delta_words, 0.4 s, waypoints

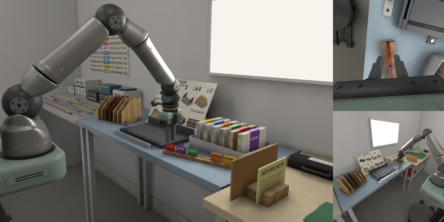R 15 369 1157, 0 100 0, 55 0 83, 26. Base. Camera 1238, 0 21 98, 100 0 0

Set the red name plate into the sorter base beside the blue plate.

R down 33 away 1 cw 1
